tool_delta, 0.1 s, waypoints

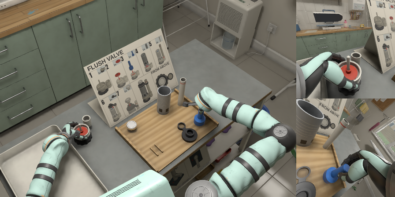R 229 1023 841, 0 100 0, 26 0 97, 18, tips 13 24 104, 20 55 105, 6 55 105. L -285 1081 766, 56 73 39, 57 0 -82, 62, tips 13 -2 105, 18 -77 106, 4 -77 105. Base. Camera 1129, 0 75 66, 100 0 0

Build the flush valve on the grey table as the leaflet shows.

R499499471500500499485t501514496i499493498m499493498 L500500500500500500486t501473497i499518499m501510500 B500501500
